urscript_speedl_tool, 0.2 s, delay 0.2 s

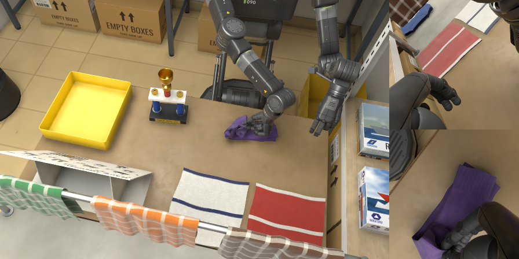R 216 1121 740, -77 61 17, 60 79 -13, 0, tips 16 37 125, 24 49 125, 7 49 125, -10 43 56, -22 41 51. L 453 1046 690, 0 100 0, 41 0 91, 44, tips 15 -17 125, 24 -76 125, 6 -76 125, -10 -40 66, -21 -39 59. Base. Camera 1173, 1 84 54, 100 -1 0

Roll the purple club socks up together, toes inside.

speedl(in_tool([0.007, 0.026, -0.021, -0.08, -0.13, -0.12]), a=5) # right
rq_move(255) # right
set_thumb([0.000, 0.000, 0.000]) # right
set_index([0.000, 0.000, 0.000]) # right
set_middle([0.000, 0.000, 0.000]) # right
set_ring([0.000, 0.000, 0.000]) # right
set_little([0.000, 0.000, 0.000]) # right
speedl(in_tool([0.000, 0.000, 0.000, 0.00, 0.00, 0.00]), a=5) # left
rq_move(136) # left
set_thumb([0.000, 0.000, 0.000]) # left
set_index([0.000, 0.000, 0.000]) # left
set_middle([0.000, 0.000, 0.000]) # left
set_ring([0.000, 0.000, 0.000]) # left
set_little([0.000, 0.000, 0.000]) # left
set_base([0.000, 0.000, 0.00])
